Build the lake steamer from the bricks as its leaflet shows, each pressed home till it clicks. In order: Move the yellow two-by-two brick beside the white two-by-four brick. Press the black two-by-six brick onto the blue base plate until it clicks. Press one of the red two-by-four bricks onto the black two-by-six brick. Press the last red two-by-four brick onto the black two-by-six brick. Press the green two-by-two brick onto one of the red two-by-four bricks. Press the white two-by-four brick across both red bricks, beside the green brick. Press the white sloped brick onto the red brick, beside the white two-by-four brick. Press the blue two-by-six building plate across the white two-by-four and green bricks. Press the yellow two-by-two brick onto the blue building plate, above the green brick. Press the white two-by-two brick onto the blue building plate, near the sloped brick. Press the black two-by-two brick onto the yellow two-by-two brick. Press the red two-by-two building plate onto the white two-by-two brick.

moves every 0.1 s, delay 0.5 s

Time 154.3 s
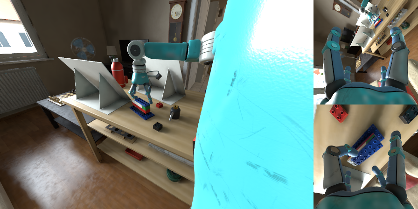C531 R477558371500600500427500431048t500469611i570500625m500531611r432500625e549504355 L385483204536526590587526458126t500573623i573500623m500427623r427500623e414515130 E440530

Ri496500500r506500499
Ri496500500r505500499
Ri496500500r505500499
Ri495500500r506500499
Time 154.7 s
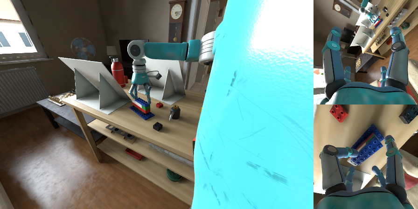C531 R477558371500600500427500431047t500470612i560500628m500531611r448500628e549504355 L385483204536526590587526458126t500573623i573500623m500427623r427500623e414515130 E440530

Ri495500500r506500499
Ri495500500r505500498
Ri495500499r505500498
Ri495500499r504500498
Ri495500499r505500498
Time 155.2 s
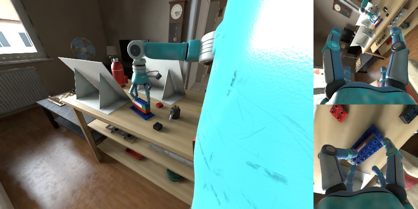C531 R477558371500600500427500431048t500469611i555500629m500531611r456500627e549504355 L385483204536526590587526458126t500573623i573500623m500427623r427500623e414515130 E440530

Ri495500499r504500498
Ri495500499
Ri495500499
Ri495500498
Ri495500498
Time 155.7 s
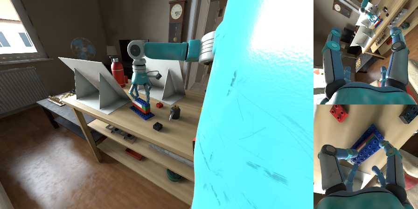C531 R477558371500600500427500431048t500469611i546500628m500531611r465500624e549504355 L385483204536526590587526458126t500573623i573500623m500427623r427500623e414515130 E440530

Ri495500498
Ri495500498
R500500500i496500498
R500501500
R501503500
R501505499
R501507499
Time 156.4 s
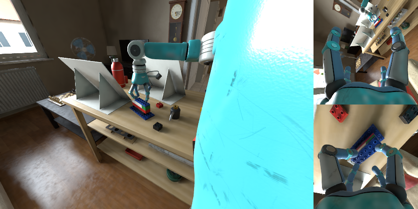C531 R477558371500600500427500431048t500469611i537500625m500531611r467500623e549504355 L385483204536526590587526458126t500573623i573500623m500427623r427500623e414515130 E440530

R501508500
R501510500
R500513500
R501518499
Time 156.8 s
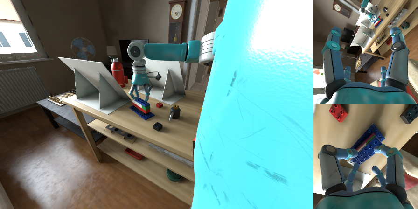C531 R477559371500600500427500431048t500469611i533500623m500531611r467500623e549504355 L385483204536526590587526458126t500573623i573500623m500427623r427500623e414515130 E440530

R502523499i500500502r497500502
R502523498i498500502
Ri493500502
R502514498r497500503
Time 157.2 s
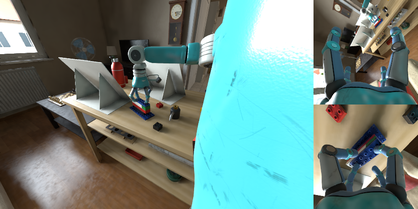C531 R477562372500600501427500431048t500469611i533500622m500531611r468500623e548505355 L385483204536526590587526458126t500573623i573500623m500427623r427500623e414515130 E440530

R499501503500500500500r498500503
hold
Rt500501501i503500502r497500501
R501503499t500499500i507500502r495500501
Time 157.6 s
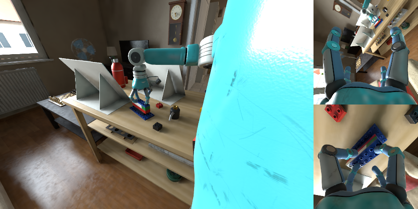C531 R477563372499600501427500431048t500469611i534500621m500531611r469500621e548506355 L385483203536525590587527458126t500573623i573500623m500427623r427500623e414515131 E440530

Rt500499500i510500502r493500500
R501502499t500500499i513500502r492500500
R501501499i515500502r490500500
R501500499i516500502r490500500
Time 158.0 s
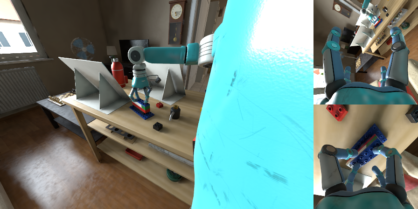C531 R477562372499600501427500431048t500469611i530500623m500531611r469500623e548506355 L385483204536526590587526458126t500573623i573500623m500427623r427500623e414515130 E440530

R501500500
R501497499
R501491499
R501486499
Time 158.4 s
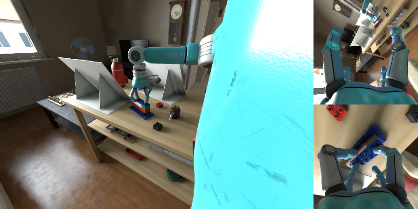C531 R477562372499600501427500431048t500469611i533500623m500531611r467500623e548506355 L385483204536526590587526458126t500573623i573500623m500427623r427500623e414515130 E440530

R500484500i489500498r506500501
R500486500i487500498
Rr508500500
hold
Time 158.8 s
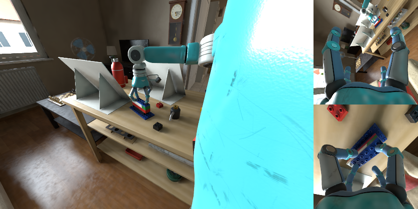C531 R477561372499600501427500431047t500470611i540500624m500531611r462500622e548505355 L385483204536526590587526458126t500573623i573500623m500427623r427500623e414515130 E440530

Ri499500500
hold
Rt500499501i502500501m500501501r498500501
Rt500490508i513500502m500509507r487500502
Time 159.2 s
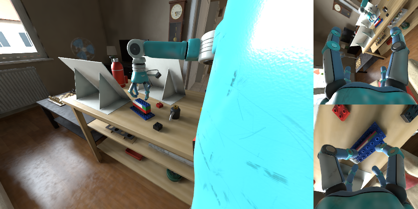C531 R477556372499600501427500431047t500470611i536500623m500531611r464500623e548503356 L385483204536526590587526458126t500573623i573500623m500427623r427500623e414515130 E440530

Rt500476513i534500501m500524512r466500501
Rt500466512i555500489m500532512r445500489
Rt500468505m500530506r449500484
Rt500479500i533500484m500521501r471500487
Ri514500491m500512498r489500493
Ri508500494r493500494
Ri505500496
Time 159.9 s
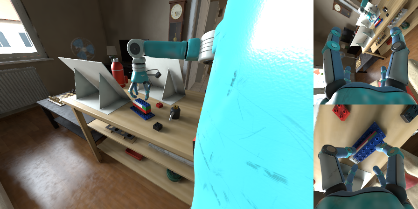C531 R477556372499600501427500431065t500460618i544500625m500539618r456500625e548503356 L385483204536526590587526458126t500573623i573500623m500427623r427500623e414515130 E440530

R503494500500501500500t500509500m500493500
R506485500500502500500t500512500m500488500
R517481500500507500500t500511500m500488500
R534485501500516500500t500509499m500489499
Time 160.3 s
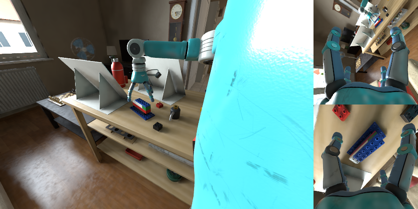C531 R477556372499600501427500431126t500428623i592500612m500570624r410500613e548503356 L385483204536526590587526458126t500573623i573500623m500427623r427500623e414515130 E440530

R547492502500523500500t500507500m500489500
R553498502499525500500m500488500
R553501502499525500500t500505500m500488500
R553501502500525500500t500506500m500488500
